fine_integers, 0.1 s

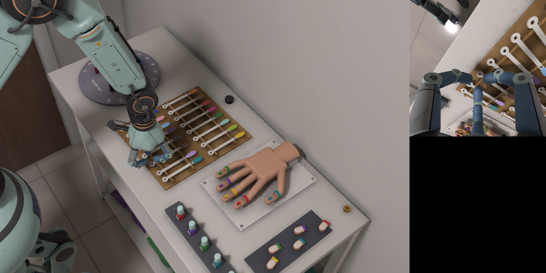R 377 -80 845, 0 0 -100, 98 21 0, 21, tips 0 -19 132, 16 10 133, -16 9 133. Base. Camera 78 -766 1829, 37 52 -77, 82 -57 0
37658,-8018,84463,19776,24401,24,2147,0,-1890,13236,1603,959,13291,-1601,950,13292,0,0,0

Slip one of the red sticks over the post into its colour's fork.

37663,-8005,83428,19744,24369,62,2197,0,-1867,13202,1624,979,13307,-1620,969,13306,-10,-18,0
